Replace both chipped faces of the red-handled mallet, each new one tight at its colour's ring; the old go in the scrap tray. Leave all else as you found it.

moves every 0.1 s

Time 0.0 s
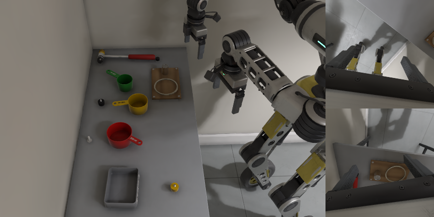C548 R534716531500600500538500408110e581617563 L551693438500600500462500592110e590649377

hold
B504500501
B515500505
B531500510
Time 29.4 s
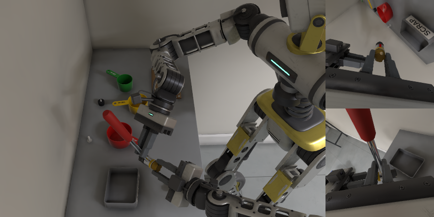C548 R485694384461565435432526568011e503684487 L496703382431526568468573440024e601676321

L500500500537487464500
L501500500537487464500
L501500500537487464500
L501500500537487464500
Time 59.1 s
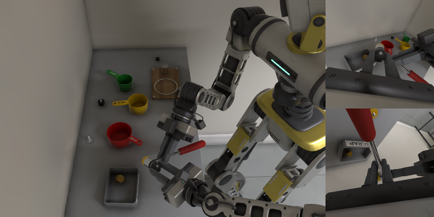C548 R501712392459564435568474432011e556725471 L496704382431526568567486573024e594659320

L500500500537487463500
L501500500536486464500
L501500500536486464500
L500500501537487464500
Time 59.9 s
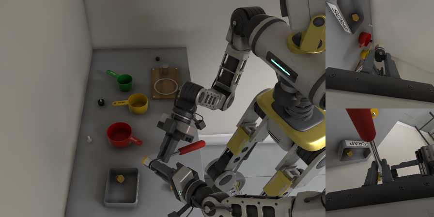C548 R501712392459564435568475432011e556725471 L496704382432526568468405504024e588648323

L500500500536487464500e491484507
L500500500534487466500
L500500500522492478500
L500500500508497492500
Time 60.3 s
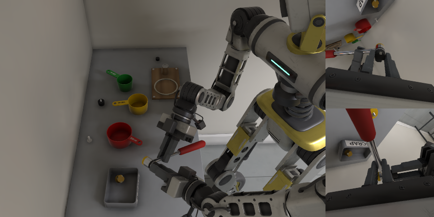C548 R501712392459564435568474432011e556725471 L496704382432526569434437458024e585643325

hold
hold
L501500500500500500513
hold
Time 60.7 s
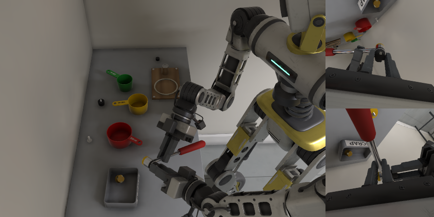C548 R501712392459564435568474432011e556725471 L496704382432526568434439457037e585643325

L500500501
hold
L500500500491503509500
L500500500476509523500
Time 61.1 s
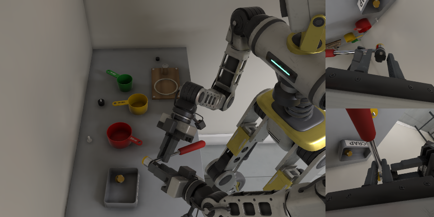C548 R501712392459564435568474432011e556725471 L496704382432526568436433461037e585643325

L500500500467513533500e505508496
L500500500464514536500e510514493
L500500500463514536500
L500500499463514536500
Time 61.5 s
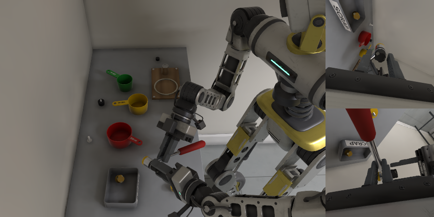C548 R501712392459564435568474432011e556725471 L496704382432526568478404515037e589649322

L500499500464514537500
L500500500464514537500
L501500500463514536500
L500500500463514536500
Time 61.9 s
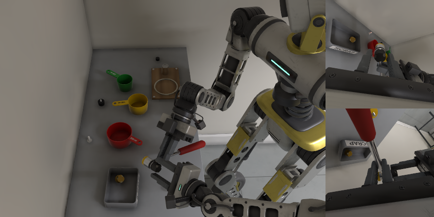C548 R501712392459564435568474432011e556725471 L496704382432526568536431562037e592655321

L500500500464514536500
L500500500464514536500
L500499500464514537500
L500500500464514537500
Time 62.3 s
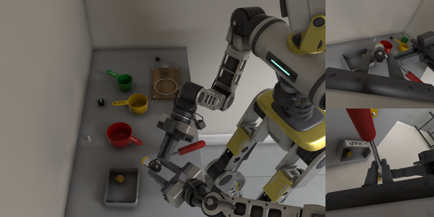C548 R501712392459564435568474432011e556725471 L496704382432526569571500570037e595661320

L501501500463513536500
L501500500463513536500
L500499501464514536500
L500500500464514536500
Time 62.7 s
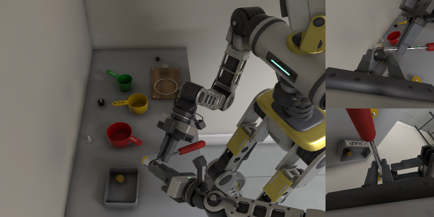C548 R501712392459564435568474432011e556725471 L496704382432526568562570535037e597667320

L500500500463514536500
L500500500463514536500
L500500500464514536500
L500500500464514536500
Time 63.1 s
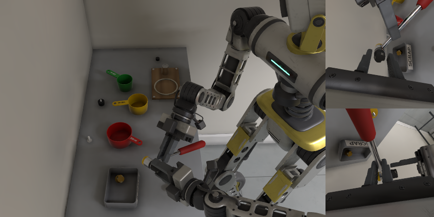C548 R501712392459564435568474432011e556725471 L496704382432526569515596478037e599672320

L500500500464514537500
L500500501464514537500
L500500500463513536500
L501500500463514536500
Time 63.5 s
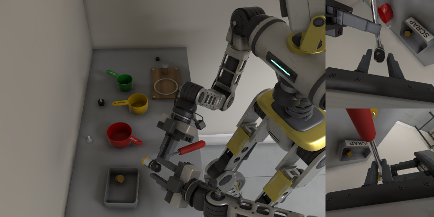C548 R501712392459564435568474432011e556725471 L496704382432526568458563434037e601678322

L501500500464514536500
L500500500464514536500e502511504
L500499501463514536500
L500500501463514537500
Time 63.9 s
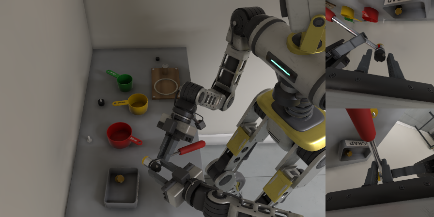C548 R501712392459564435568474432011e556725471 L496704382432526568428490431037e602684323

L500500500472511528500
L500500499487505513500
hold
hold
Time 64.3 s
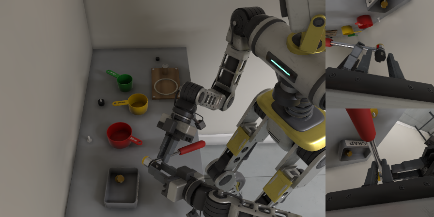C548 R501712392459564435568474432011e556725471 L496704382432526568429456446037e603687325

L500500500500500500463
hold
L500500501
hold
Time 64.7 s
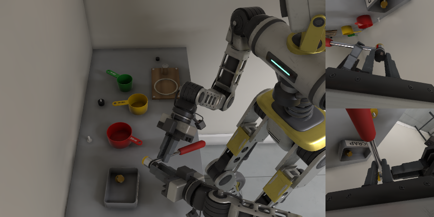C548 R501712392459564435568474432011e556725471 L496704382432526568429455446024e603687325

L500500501509497492500
L500500501523491477500
L500500500533488467500
L500500500537486464500
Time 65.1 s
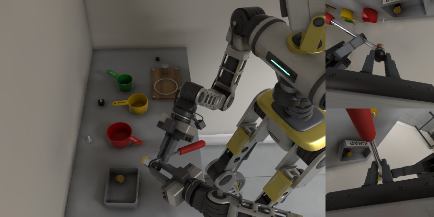C548 R501712393459564435568474432011e556725471 L496704382432526569430505429024e602684324

L500500500537486464500
L500500500536486464500e496483494
L500500500537486463500
L500500500537486463500
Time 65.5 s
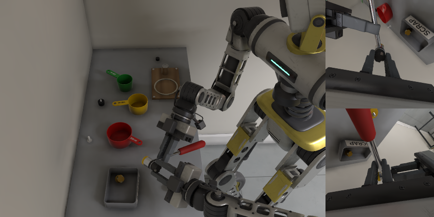C548 R500712392459564435568474432011e556725471 L496704382432526569468574441024e601678322

L500500500536486464500
L500500500536486464500
L500500500537486463500
L500500500537486463500
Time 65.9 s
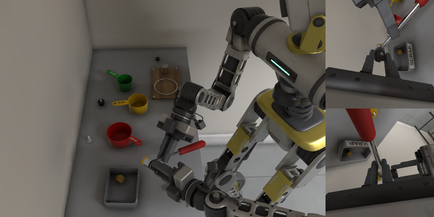C548 R501712392459564435568474432011e556725471 L496704382432526569525596490024e599673320

L500500500536486464500
L500500500536486464500
L500500500536486463500
L500500501536486463500
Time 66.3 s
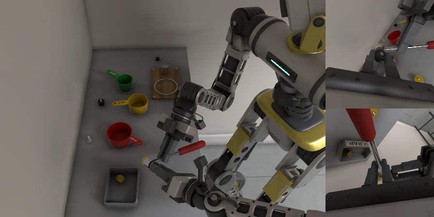C548 R501712392459564435568474432011e556725471 L496704382432526568567559545024e598667320

L500501501536486464500
L500501500536487464500
L500500500537487464500
L500500500537486463500
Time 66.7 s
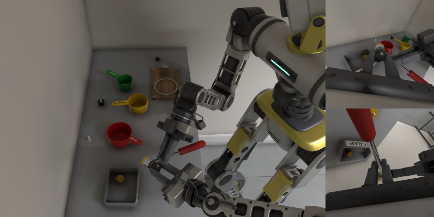C548 R501712392459564435568474432011e556725471 L496704382432525568567485573024e596662320

L501500501536486463500
L501500501536487464500
L500500501537487464500
L500500500537487464500
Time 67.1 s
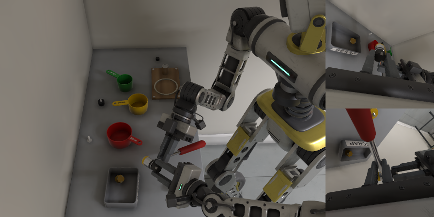C548 R501712392459564435568474432011e556725471 L496704382432526568526421555024e593656320

L500500500536487464500
L501500501536486463500e491482505
L501500501537486463500
L500500501537487464500
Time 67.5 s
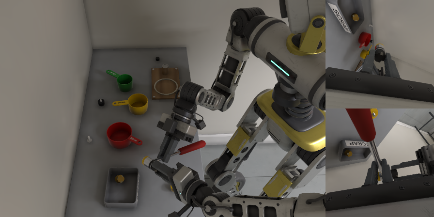C548 R501712392459564435568474432011e556725471 L496704382431526568468405504024e590649322

L500500501537487464500
L501500500537486464500
L501500501528489472500
L500500501513495486500
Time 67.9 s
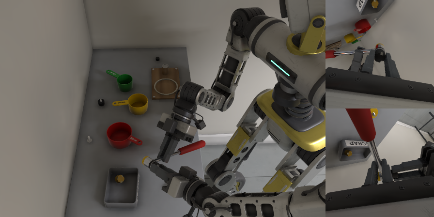C548 R501712392459564435569474432011e556725471 L496704382431526568434437458024e587644324

hold
hold
hold
L500500500500500500513
hold
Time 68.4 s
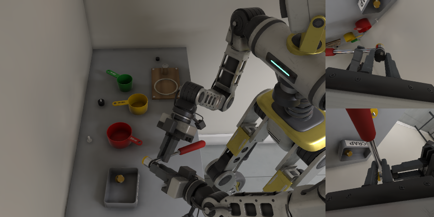C548 R501712392459563435568474432011e556725471 L496704382432526568434439457037e586644324

L500500500
hold
L500500500492504509500
L500500500477509523500
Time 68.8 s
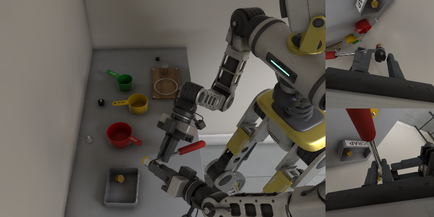C548 R501712392459564435568474432011e556725471 L496704382432526569439429466037e587645324

L500500500467512533500
L501500500464514536500e507511495
L500500500463514536500
L500500500463514537500
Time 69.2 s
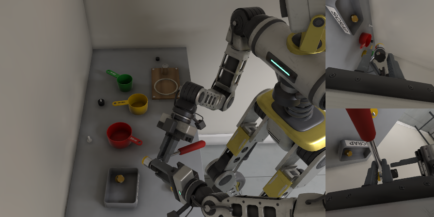C548 R501712392459564435568474432011e556725471 L496704382432526568486404522037e590650322

L501500500463514537500
L500500499463514536500
L500500500463514536500
L500500500464514536500
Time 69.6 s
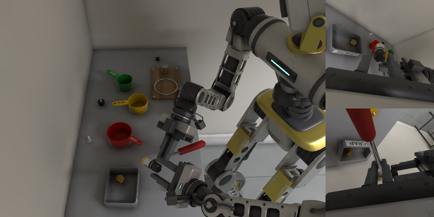C548 R501712392459564435568474432011e556725471 L496704382432526568542438566037e593656320

L500500500464514536500
L500500500464514536500
L500500500463514536500
L500500500463513537500
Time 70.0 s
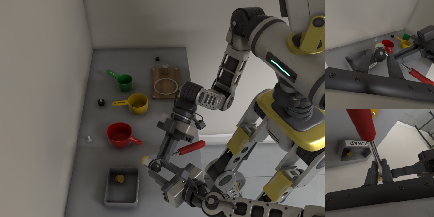C548 R501712392459564435568474432011e556725471 L496704382432526568572511568037e595661320

L501499500464514537500
L501500500464514536500
L500500500463514536500
L500500501463514536500
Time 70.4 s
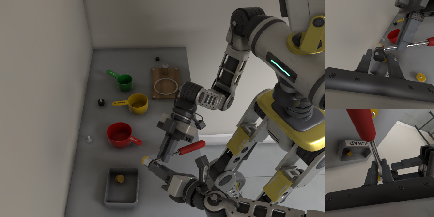C548 R501712392459564435568474432011e556725471 L496704382432526568558577528037e598667320

L500500500464514536500
L500500500464514536500
L500500500464513536500
L500500500464513536500
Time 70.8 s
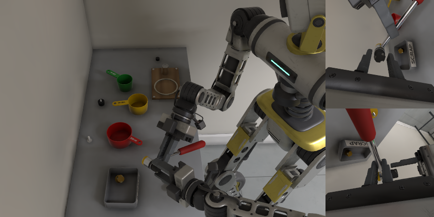C548 R501712392459564435568474432011e556725471 L496704382432526568508595471037e600673320

L500500500463514536500e504510502
L500500500463514536500
L500500501464514537500
L500500500464514536500
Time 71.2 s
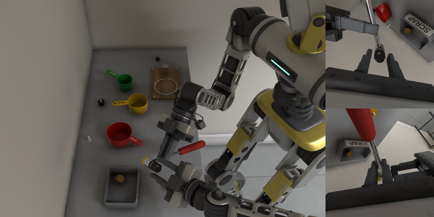C548 R501712392459564435568474432011e556725471 L496704382432526568452555432037e601679322

L500500500463514536500
L500500500463514536500
L501500501464514536500e503511504
L500499501464514536500
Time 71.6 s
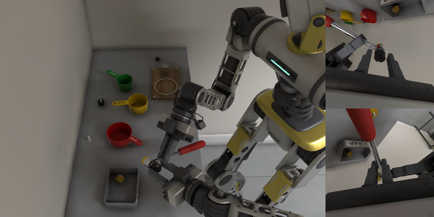C548 R501712392459564435568474432011e556725471 L496704382432526568427481434037e603684324

L500500500472511528500
L500500499486505514500
L500500500
hold
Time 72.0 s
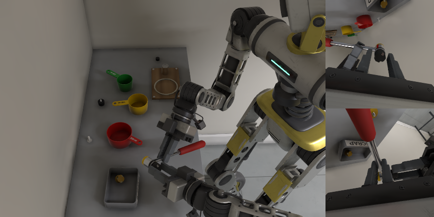C548 R501712392459564435568474432011e556725471 L496704382431526568429455446037e603687325

L500500500500500500463
hold
hold
hold
L501500500509497491500
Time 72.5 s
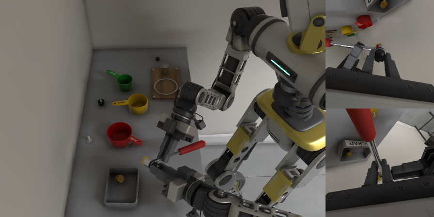C548 R501712392459564435568474432011e556725471 L496704382431526568429455446024e603687325

L501500500523492477500
L500500500533488467500
L500500500537487464500
L501500500537486463500
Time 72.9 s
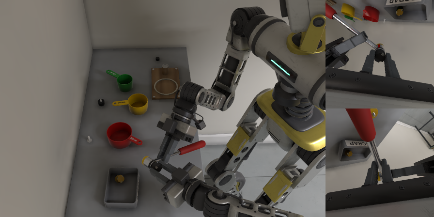C548 R501712392459564435568474432011e556725471 L496704382432526568433515427024e602683323

L501499500537486463500
L500500500537486464500e496484495
L500500500537486464500
L500500500536486464500
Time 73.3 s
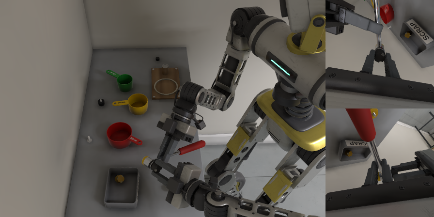C548 R501712392459564435568474432011e556725471 L496704382432526568475580445024e601676321

L500500500536486464500
L500500500537486464500
L500500500537486463500
L500500500536486464500
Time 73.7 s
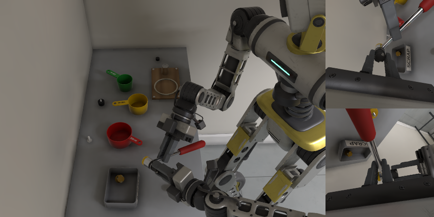C548 R501712392459564435568474432011e556725471 L496704382432526568532595497024e599671320

L500500500536486464500
L501500500537486464500
L500500500537486464500
L500500500536487463500
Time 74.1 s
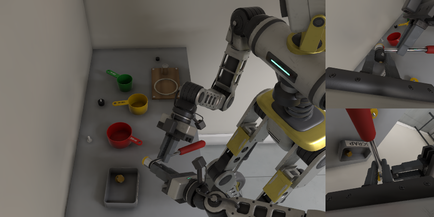C548 R501712392459564435569474432011e556725471 L496704382431525568569551551024e597666320

L500500500536487463500
L501500500537486464500
L501500500536486464500
L500500501536487464500
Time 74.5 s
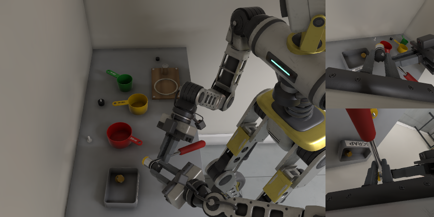C548 R501712392459564435569474432011e556725471 L496703381431526568564476573024e595660320

L500500501537487463500
L501500500537486463500
L502500499536486464500
L502500499536487464500
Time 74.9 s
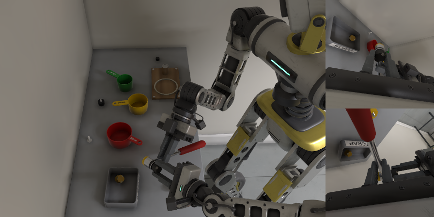C548 R501712392459564435569474432011e556725471 L496703381431526568518416551024e593654320

L501500499537487464500
L501500499537487463500
L502499499536487463500
L502499499536487464500
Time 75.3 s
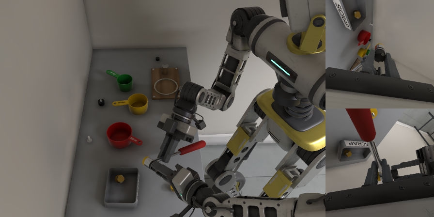C548 R501712392459563434569474432011e556725471 L496703381432526568462408497024e590648322

L503500499537486464500e492483506
L502500498528490472500
L501499500513496486500
hold
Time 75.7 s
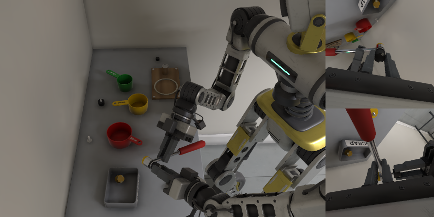C548 R500712392459564435568474432011e556725471 L497703380432526569434438458024e587643324

hold
hold
R500503506503500499500 L503499497
R499507513507500498500 L506498494499500501500
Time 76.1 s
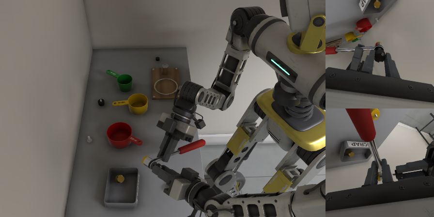C548 R500713394460566437568476431011e556725471 L498703380432526568434438458024e587642324

R499514524512500497500 L507498492492502506500
R499520533516499496500 L506500491484505511500
R498525538519499495500 L499503495473509518500
R498528539521499495500 L493507499464513523500
